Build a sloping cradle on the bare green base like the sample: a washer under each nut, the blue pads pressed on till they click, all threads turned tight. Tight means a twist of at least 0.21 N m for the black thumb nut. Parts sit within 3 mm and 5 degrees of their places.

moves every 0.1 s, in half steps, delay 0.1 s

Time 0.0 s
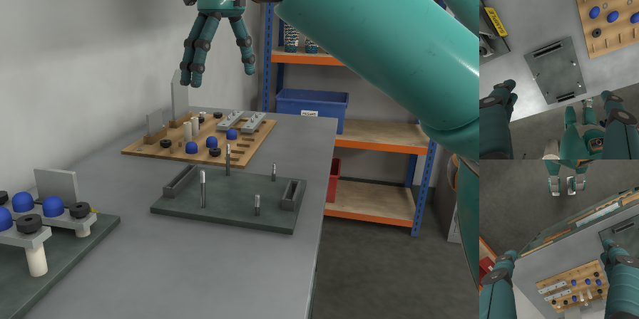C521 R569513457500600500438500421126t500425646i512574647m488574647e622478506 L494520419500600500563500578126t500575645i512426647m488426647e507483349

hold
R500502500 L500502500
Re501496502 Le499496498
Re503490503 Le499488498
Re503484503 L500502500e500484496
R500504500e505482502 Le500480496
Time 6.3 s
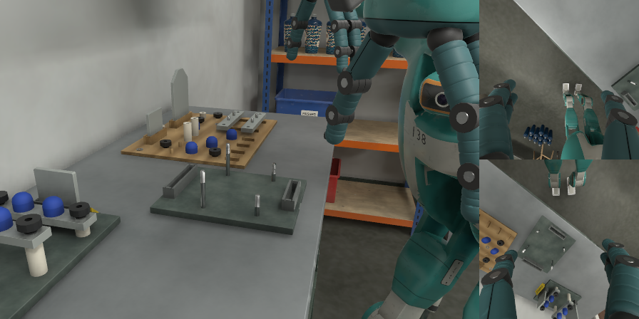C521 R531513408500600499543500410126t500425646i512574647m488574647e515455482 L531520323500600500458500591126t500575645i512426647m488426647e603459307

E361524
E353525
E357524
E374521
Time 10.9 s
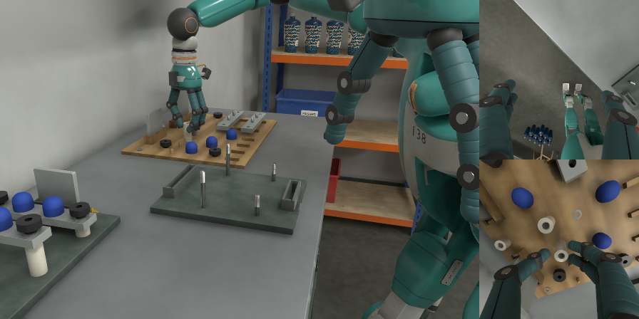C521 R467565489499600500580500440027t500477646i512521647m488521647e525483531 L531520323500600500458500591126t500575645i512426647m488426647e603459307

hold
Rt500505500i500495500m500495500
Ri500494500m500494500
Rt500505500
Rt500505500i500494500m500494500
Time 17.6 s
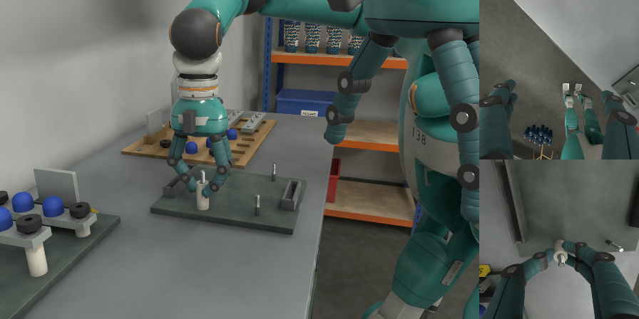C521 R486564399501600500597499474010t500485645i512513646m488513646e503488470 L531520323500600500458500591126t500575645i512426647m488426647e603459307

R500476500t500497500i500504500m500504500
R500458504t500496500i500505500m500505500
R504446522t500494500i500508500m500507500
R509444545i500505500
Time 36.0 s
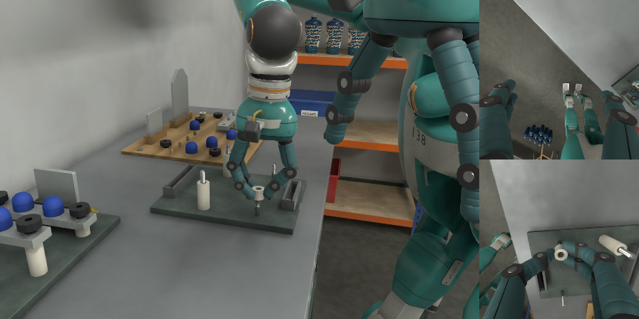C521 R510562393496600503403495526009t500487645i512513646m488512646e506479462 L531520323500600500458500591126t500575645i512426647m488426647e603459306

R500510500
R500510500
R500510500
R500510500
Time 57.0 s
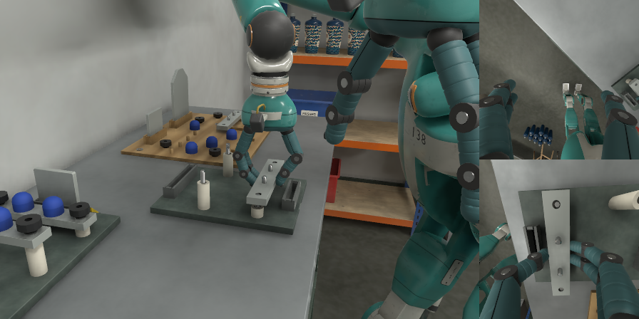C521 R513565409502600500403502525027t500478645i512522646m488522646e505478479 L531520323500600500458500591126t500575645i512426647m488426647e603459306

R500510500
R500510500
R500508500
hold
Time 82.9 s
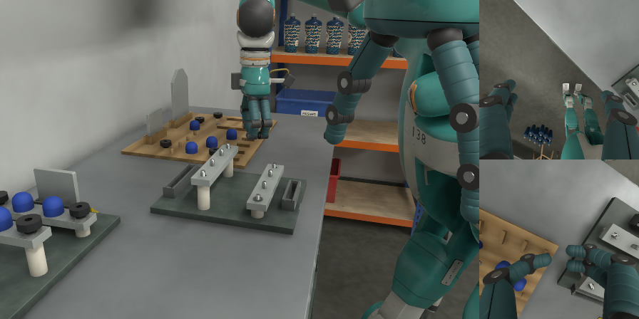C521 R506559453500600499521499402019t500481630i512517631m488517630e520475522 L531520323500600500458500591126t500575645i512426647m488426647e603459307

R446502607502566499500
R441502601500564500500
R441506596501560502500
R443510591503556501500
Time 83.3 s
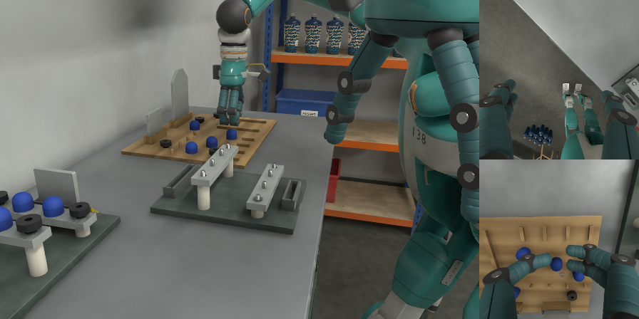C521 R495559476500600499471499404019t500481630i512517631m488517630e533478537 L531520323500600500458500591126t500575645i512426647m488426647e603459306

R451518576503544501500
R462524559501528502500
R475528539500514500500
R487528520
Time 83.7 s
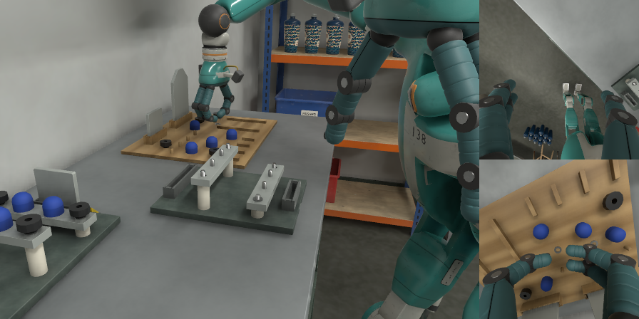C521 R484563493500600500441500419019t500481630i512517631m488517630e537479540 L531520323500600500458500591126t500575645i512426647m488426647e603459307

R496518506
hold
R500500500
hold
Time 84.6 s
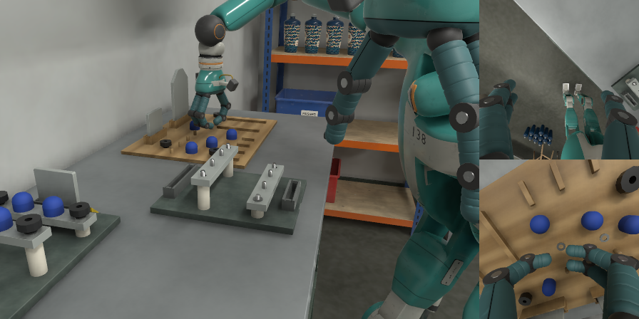C521 R482568496500600500440500420019t500481630i512517631m488517630e536480540 L531520323500600500458500591126t500575645i512426647m488426647e603459307

R498510496
R499510498
R500512500
R501512502
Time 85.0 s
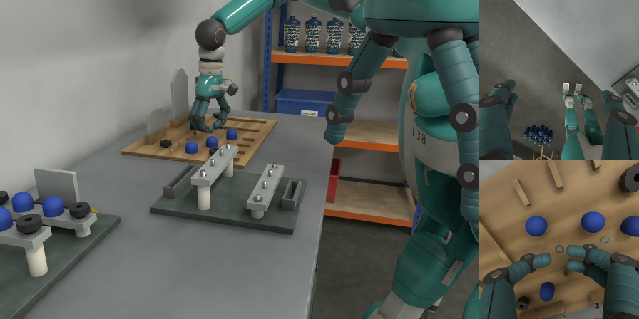C521 R482571495499600500440500420019t500481630i512517631m488517630e535480539 L531520323500600500458500591126t500575645i512426647m488426647e603459307

R500512500
R500510500
R500510500
R500510500
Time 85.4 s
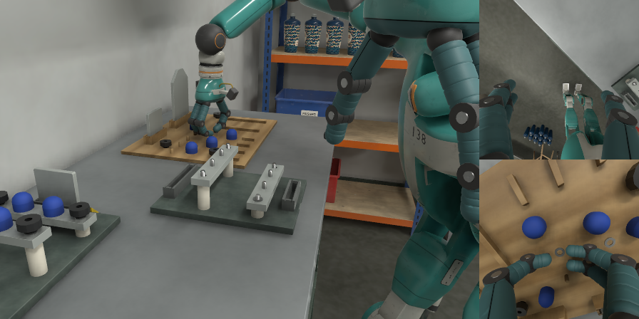C521 R482573495499600500440500420019t500481630i512517631m488517630e534481538 L531520323500600500458500591126t500575645i512426647m488426647e603459307

R500510500
R500508500
R500508500
R500508500
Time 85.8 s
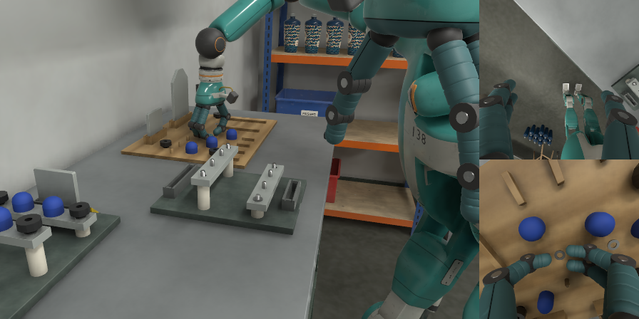C521 R482575495499600500440500420019t500481630i512517631m488517630e533481538 L531520323500600500458500591126t500575645i512426647m488426647e603459307

R500506500
R500500500
hold
hold
Ri500501500
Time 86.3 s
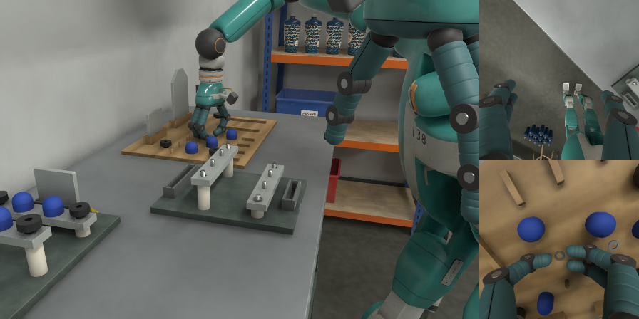C521 R482576495499600500440500420019t500481629i512517630m488517630e533481538 L531520323500600500458500591126t500575645i512426647m488426647e603459307

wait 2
Rt500505500i500496500m500496500
R500502500
R500504500t500505500m500496500
Rt500503500i500496500m500496500
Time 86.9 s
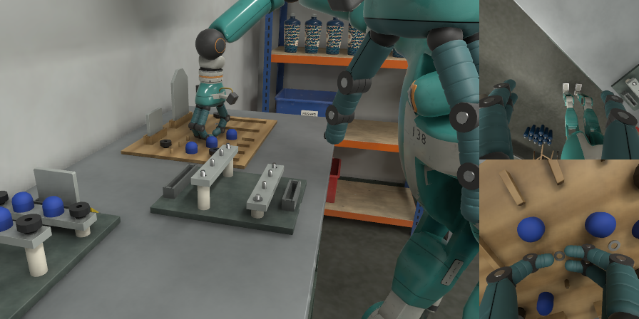C521 R482576495499600500440500420012t500485629i512514630m488514630e533481538 L531520323500600500458500591126t500575645i512426647m488426647e603459307

Rt500503501i500496501m500496501
R501504502i500496501m500496501
Rt500503500i500496500m500496500
Rt500504500i500495500m500495500
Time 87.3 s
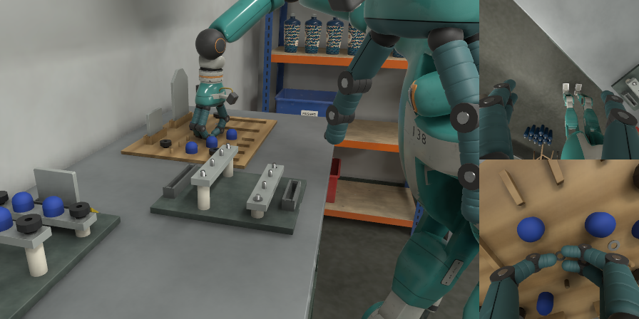C521 R482576495499600500440500420006t500488630i512511631m488511631e533481538 L531520323500600500458500591126t500575645i512426647m488426647e603459307

Rt500500499i500499499m500499499
Rt500502497i500498498m500498498
Rt500502497
R501504502t500504498i500497499m500497499
hold
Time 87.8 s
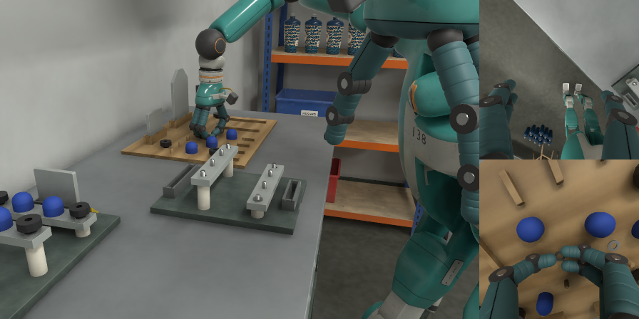C521 R482576495499600500440500420006t500488629i512510630m488510630e533481538 L531520323500600500458500591126t500575645i512426647m488426647e603459307

hold
R501494502
R501486502
R499470498500504500500
R500456496500508500500
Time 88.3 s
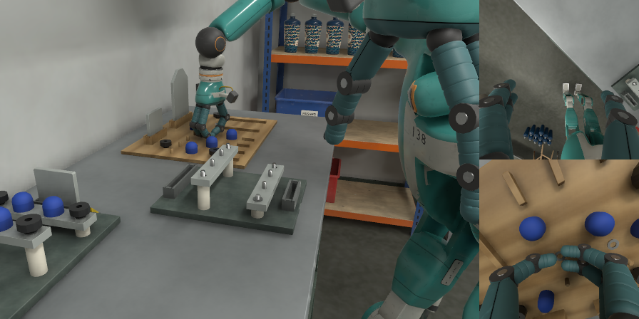C521 R482574495499600500440500420005t500488629i512510631m488510631e533481538 L531520323500600500458500591126t500575645i512426647m488426647e603459307

R501442484500516500500
R501432466500526500500
R499432436500534500500
R500444406502538499500
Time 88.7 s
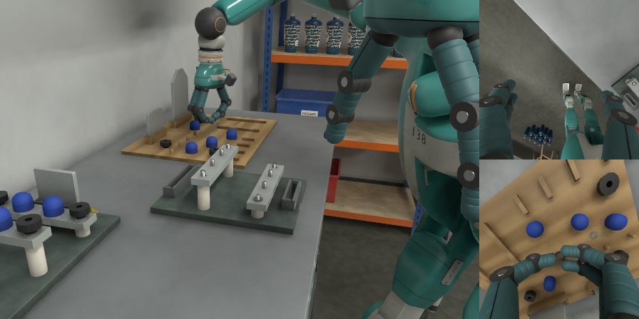C521 R482562491499600500430499428005t500488629i512510631m488510631e535479539 L531520323500600500458500591126t500575645i512426647m488426647e603459307

R502464387502540499500
R501482381500542500500e437492431
R501494377500544500500e437490422
R501498377498544501500e439492414
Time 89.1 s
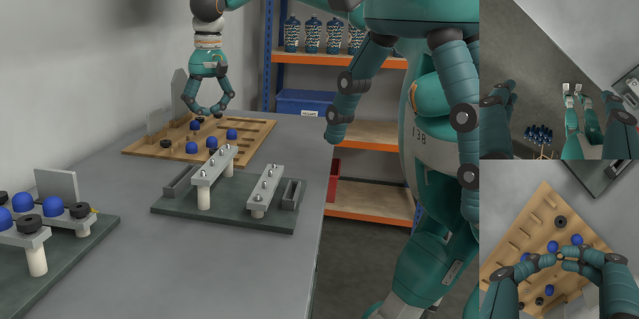C521 R483553468500600501412500452005t500488629i512510631m488510631e524477528 L531520323500600500458500591126t500575645i512426647m488426647e603459307

R503502376498544501500e445494407
R502500378500542500500
R502500378500542500500
R503506380500542500500
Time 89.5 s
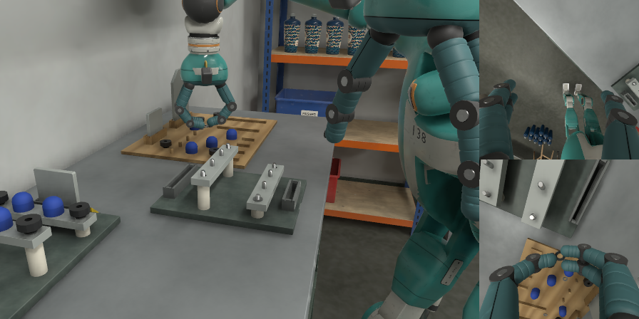C521 R483553440500600501401500483005t500488629i512510631m488510631e512476507 L531520323500600500458500591126t500575645i512426647m488426647e604458307

R502500378498542501500e474500394
R502500387498538501500e484498401
R503502403498532501500e490504413
R501504421498524501500e495508427
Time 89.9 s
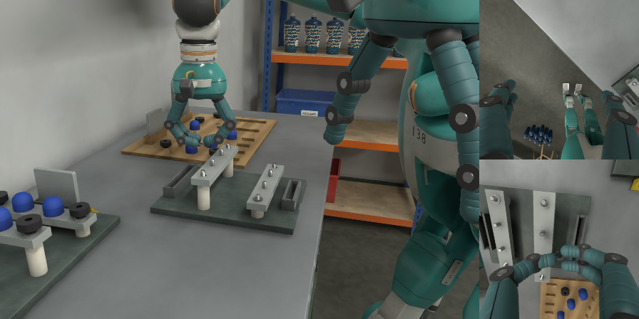C521 R484553414501600501401501514005t500488629i512510631m488510631e505477483 L531520323500600500458500591126t500575645i512426647m488426647e603459307

R500504442498512501500
R501508462
R501506479
hold
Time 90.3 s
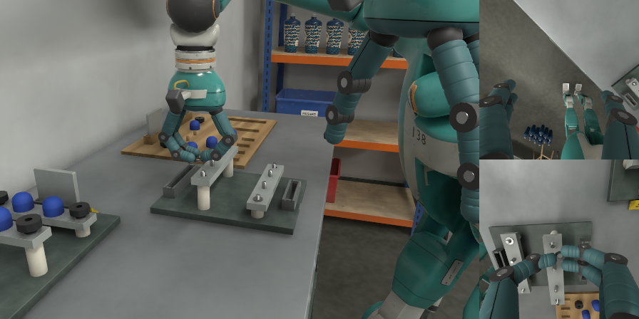C521 R485555401501600500403501525005t500488629i512510631m488510631e505479471 L531520323500600500458500591126t500575645i512426647m488426647e603459307

hold
Rt500503499m500496498
hold
R504502498
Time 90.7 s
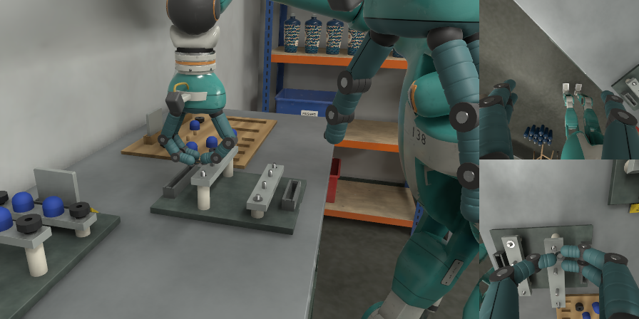C521 R485555400501600500403500525005t500488629i512510631m488510631e505479470 L531520323500600500458500591126t500575645i512426647m488426647e603459307

R507506496
R509506496
R509506496
R505506497498500501500
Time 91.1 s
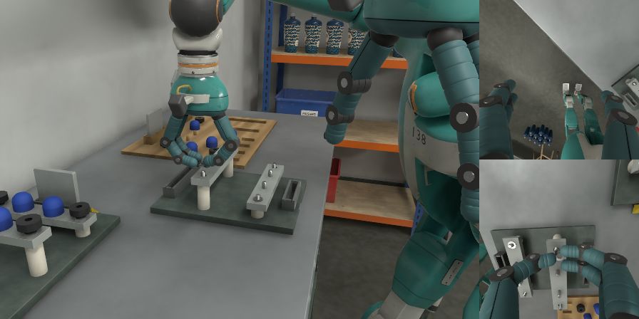C521 R486556399500600500403500525005t500487630i512510631m488510631e505479469 L531520323500600500458500591126t500575645i512426647m488426647e603459306

R502506499
R500506500
R500506500
R500506500
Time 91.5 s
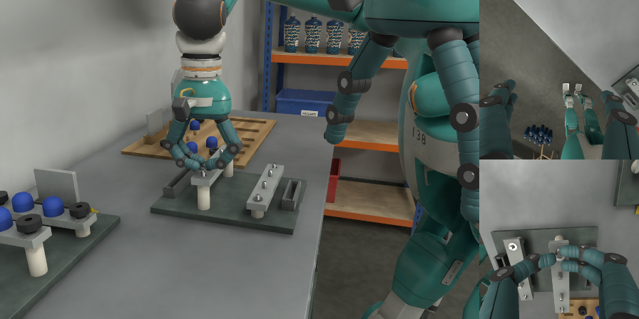C521 R487557399500600499403500525005t500487630i512510631m488510631e505480470 L531520323500600500458500591126t500575645i512426647m488426647e603459307

R500506500
R500506500
R500506500
R500506500
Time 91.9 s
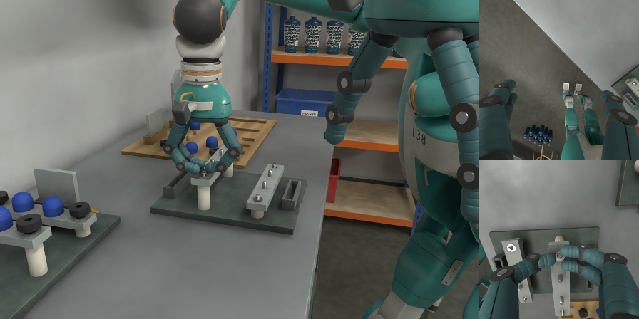C521 R487558399500600499403500525005t500487630i512510631m488510631e504480469 L531520323500600500458500591126t500575645i512426647m488426647e603459307

R500506500
R500506500
R500506500
R500504500
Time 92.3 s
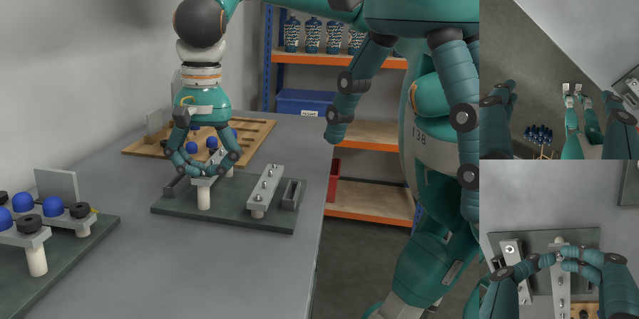C521 R487560399500600499403500525005t500488630i512510631m488510631e504481469 L531520323500600500458500591126t500575645i512426647m488426647e603459307

hold
hold
Rt500502499i500498499m500498499
R498502501t500501500i500499500m500499500
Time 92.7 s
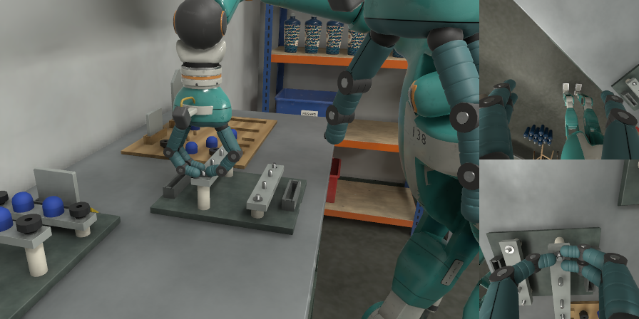C521 R487560399500600499403500525005t500488630i512510631m488510631e504481469 L531520323500600500458500591126t500575645i512426647m488426647e603459307

R498498501t500499500i500501500m500501500
R499494503t500497500i500503500m500503500
R500478504t500496500i500504500m500504500
R500464513t500494500i500507500m500507500
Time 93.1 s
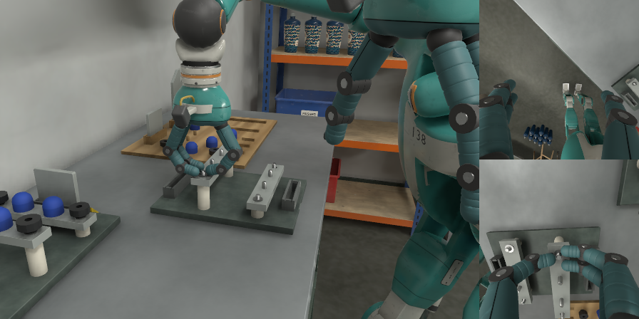C521 R487559399500600499403500525008t500486630i512511631m488511631e504481470 L531520323500600500458500591126t500575645i512426647m488426647e603459306

R501466542500492500500
R500478576502484499500e506478571
R499488601502478499500e510480593
R498494617500474500500e516490608
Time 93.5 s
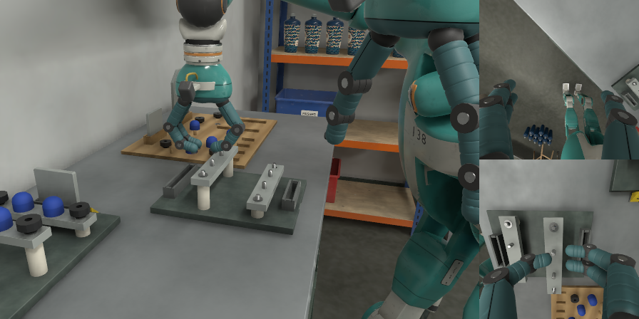C521 R486552411500600500401500517019t500481630i512517631m488517631e505477479 L531520323500600500458500591126t500575645i512426647m488426647e603459307

R500500625500474500500e525494613
R499496628502472499500t500501500
R500498625502472499500
R498500626502472499500
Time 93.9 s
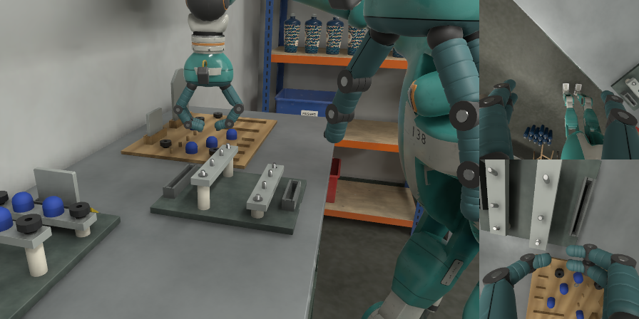C521 R486552439500600500400500496019t500481630i512517631m488517631e511475504 L531520323500600500458500591126t500575645i512426647m488426647e604459307

R499500628502472499500
R500500625502472499500
R499500628501472497500
R500498625499474498500
